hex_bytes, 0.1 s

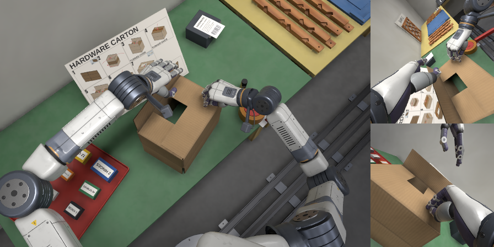R 71 1019 492, -40 90 17, -83 -43 35, 0, tips 14 51 119, 24 48 125, 3 49 124, -13 51 121, -28 53 109. L -79 881 459, -7 99 9, -57 3 -82, 51, tips 48 -73 102, 25 -137 104, 4 -141 112, -16 -138 104, -36 -121 89. Base. Camera 2030, 0 93 38, 100 0 0

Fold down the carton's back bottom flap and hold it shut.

800800800800800800FFF8017F27FE8008008008008008008008008008008008007AF84E86C8EE8BE8CC87882C7CF7AF8008008008007F37F8800800800800800800800800800
